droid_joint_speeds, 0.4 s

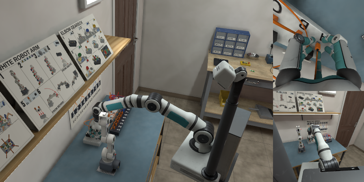R joints -15 61 56 1 58 -76, 762 196 69, 8 3 -100, -1 100 3, 41, tips 0 -28 146, 27 -8 146, 17 23 147, -17 23 146, -28 -8 147. Torso joints 622. Base. Camera -153 1164 1289, 44 -72 -53, -84 -55 5

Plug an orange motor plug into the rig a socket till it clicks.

[0.00, 0.04, -0.09, 0.00, 0.05, 0.01, 0.75, 0.000, 0.004, 0.001, -0.004, 0.001, 0.001, -0.005, -0.007, 0.000, 0.004, -0.003, 0.001, 0.008, 0.002, 0.000, 0.000, 0.000, 0.000, 0.000]
